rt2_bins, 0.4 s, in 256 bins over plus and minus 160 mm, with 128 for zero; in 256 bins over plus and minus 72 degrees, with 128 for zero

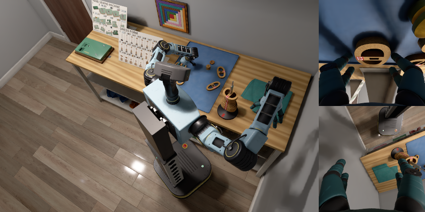R 333 -341 491, 0 0 -100, 0 100 0, 112, tips 19 -66 131, 19 66 131, -19 66 131, -19 -66 131. L 450 502 31, -26 53 -81, -90 -44 0, 84, tips 19 50 131, 19 -50 131, -19 -50 131, -19 50 131. Base. Camera -244 -554 1504, 19 49 -85, 79 -59 -16

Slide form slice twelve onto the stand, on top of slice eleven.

0 128 128 128 128 128 128 0 128 128 128 128 128 128 128 128 128 128 128 128 128 128 128 128 128 128 111 128 121 128 128 139 128 128 128 128 128 128 128 128 128 128
